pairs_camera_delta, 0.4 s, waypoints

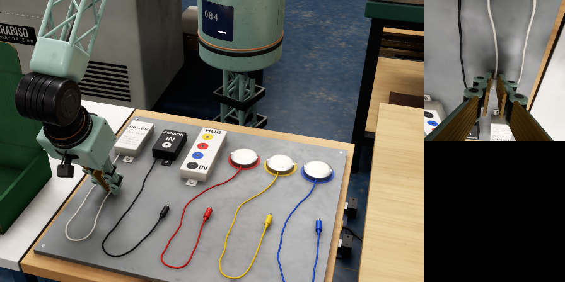R -229 96 1276, 17 50 85, -93 -22 31, 11. Base. Camera 853, -1 -81 -59

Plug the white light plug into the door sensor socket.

position x=+17 y=-69 z=-24 rotation rx=-7.0 ry=+0.6 rz=+22.6 grip=-11
